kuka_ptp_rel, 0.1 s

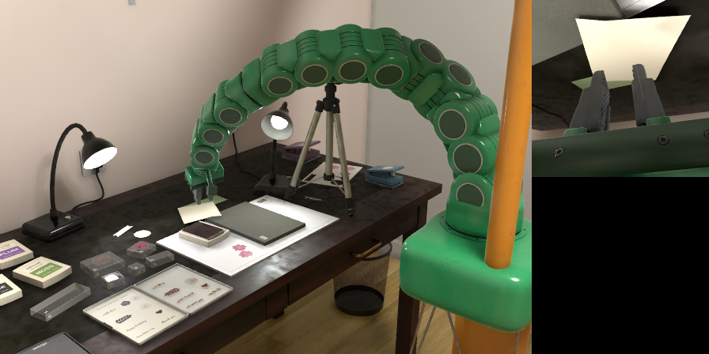R joints 2 16 -27 17 5 14 62, 765 220 71, 41 -28 -87, 37 92 -12, 27. Camera -474 1303 731, 64 -69 -35, -74 -67 -2

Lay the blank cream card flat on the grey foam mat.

PTP_REL {A1 -2.40, A2 -0.51, A3 1.64, A4 1.70, A5 5.24, A6 -2.35, A7 -8.00}
GRIP(1.2)
